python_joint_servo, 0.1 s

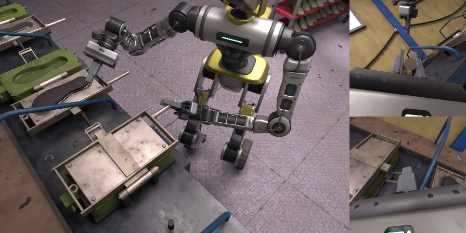R joints -1 48 33 134 -130 81 -6, 433 -404 281, 87 -4 -50, 15 -93 33, 0. L joints 24 11 -87 91 -126 -44 -92, 300 -180 139, 43 -76 49, -25 -62 -74, 18. Torso joints 269. Camera 898 159 876, -57 -28 -77, -44 90 0
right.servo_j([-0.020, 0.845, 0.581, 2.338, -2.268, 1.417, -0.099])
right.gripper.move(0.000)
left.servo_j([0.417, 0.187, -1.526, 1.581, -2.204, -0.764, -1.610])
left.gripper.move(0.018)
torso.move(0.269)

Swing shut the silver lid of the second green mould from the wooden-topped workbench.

right.servo_j([-0.063, 0.865, 0.475, 2.324, -2.401, 1.415, -0.094])
left.servo_j([0.490, 0.254, -1.512, 1.676, -2.190, -0.604, -1.666])
left.gripper.move(0.001)
torso.move(0.270)
